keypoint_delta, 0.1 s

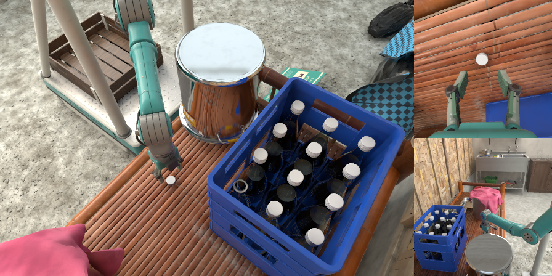R -133 784 369, 1 100 -2, 78 1 63, 58. Camera 867, -2 85 53, 100 2 0

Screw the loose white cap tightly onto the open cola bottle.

R499511499500501503496499507
